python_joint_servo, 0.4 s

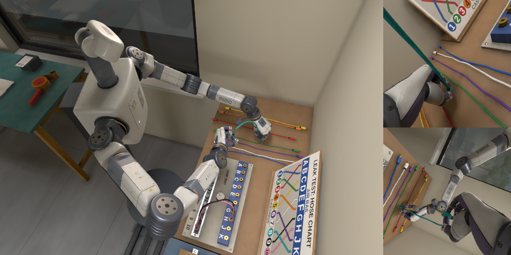R joints 98 48 -123 113 39 11 -35, 534 -37 259, 77 51 -39, -56 83 -3, 1, tips 18 36 106, 19 57 108, 6 45 63, -10 43 55, -22 42 51. L joints 46 14 -43 55 46 -52 -22, 690 110 23, 3 7 -100, -76 65 2, 1, tips 15 -35 124, 16 -58 125, 7 -44 67, -10 -40 60, -21 -40 54. Torso joints 848. Base. Camera 454 -670 1203, -10 58 -81, 100 6 -8
right.servo_j([1.703, 0.845, -2.139, 1.977, 0.674, 0.185, -0.614])
right.gripper.move(0.001)
right.move_thumb(0.018, 0.036, 0.106)
right.move_index(0.019, 0.057, 0.108)
right.move_middle(0.006, 0.045, 0.063)
right.move_ring(-0.010, 0.043, 0.055)
right.move_little(-0.022, 0.042, 0.051)
left.servo_j([0.796, 0.242, -0.746, 0.961, 0.804, -0.905, -0.378])
left.gripper.move(0.001)
left.move_thumb(0.015, -0.035, 0.124)
left.move_index(0.016, -0.058, 0.125)
left.move_middle(0.007, -0.044, 0.067)
left.move_ring(-0.010, -0.040, 0.060)
left.move_little(-0.021, -0.040, 0.054)
torso.move(0.848)
base.move(0.000, 0.000, 0.000)

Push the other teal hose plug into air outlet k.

right.servo_j([1.412, 0.868, -1.857, 2.012, 0.671, 0.011, -0.738])
right.gripper.move(0.000)
right.move_thumb(0.021, 0.061, 0.088)
right.move_index(0.024, 0.031, 0.087)
right.move_middle(0.006, 0.044, 0.063)
right.move_little(-0.021, 0.042, 0.051)
left.servo_j([0.827, 0.281, -0.724, 1.104, 0.789, -1.039, -0.268])
left.gripper.move(0.000)
left.move_thumb(0.017, -0.049, 0.119)
left.move_index(0.018, -0.044, 0.120)
left.move_middle(0.007, -0.044, 0.064)
left.move_ring(-0.010, -0.041, 0.058)
left.move_little(-0.021, -0.041, 0.052)
